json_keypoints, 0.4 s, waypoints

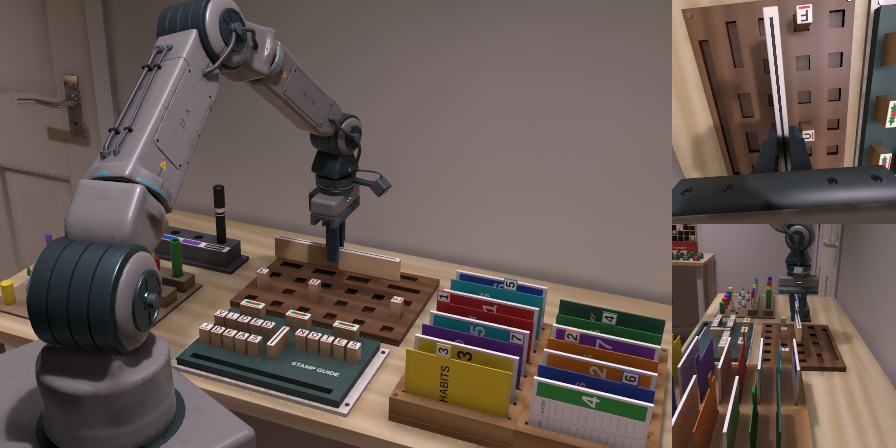R 616 217 895, 1 0 -100, -92 -39 -1, 11. Base. Camera -271 -719 1532, 63 66 -41, 73 -69 1
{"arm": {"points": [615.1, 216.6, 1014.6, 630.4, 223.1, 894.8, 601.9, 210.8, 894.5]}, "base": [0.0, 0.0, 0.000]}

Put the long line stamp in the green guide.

{"arm": {"points": [462.4, 151.2, 1013.9, 471.8, 155.0, 894.0, 453.4, 147.2, 893.9]}, "base": [-0.1, 0.0, 0.000]}
